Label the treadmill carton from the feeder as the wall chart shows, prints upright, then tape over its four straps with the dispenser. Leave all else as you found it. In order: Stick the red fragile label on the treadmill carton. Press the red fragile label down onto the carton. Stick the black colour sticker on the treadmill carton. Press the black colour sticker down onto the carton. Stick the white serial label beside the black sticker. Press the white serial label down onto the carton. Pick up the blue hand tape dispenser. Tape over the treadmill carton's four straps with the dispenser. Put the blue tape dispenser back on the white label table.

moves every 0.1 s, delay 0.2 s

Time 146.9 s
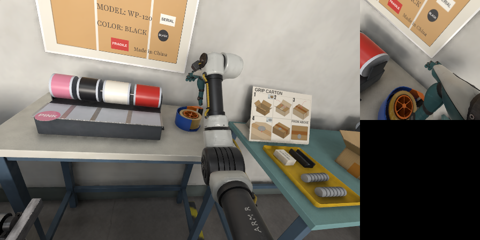C528 R525554418487595529469468590096t515463606i521629607m504630608r488631604l469625584e540570324 E458516

R500467494510499507500
hold
R499497499
hold
hold
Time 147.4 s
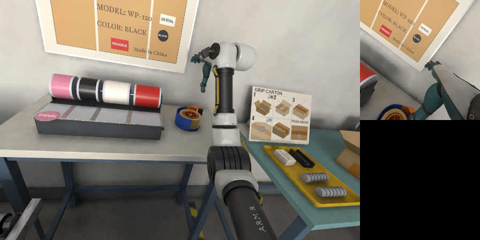C528 R524539417476587543473451583096t515463606i521629607m504630608r488631604l469625584e543569324 E458516

hold
hold
hold
hold
hold
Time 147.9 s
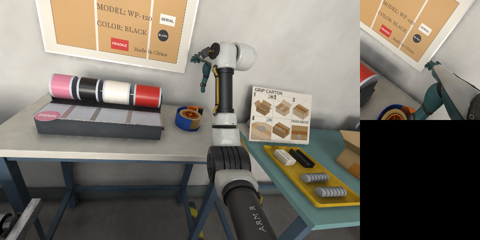C528 R524539417476587543473451583096t515463606i521629607m504630608r488631604l469625584e543569324 E458516

hold
hold
hold
hold
hold
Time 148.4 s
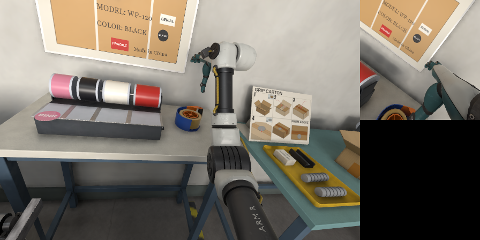C528 R524539417476587543473451583096t515463606i521629607m504630608r488631604l469625584e543569324 E458516

done
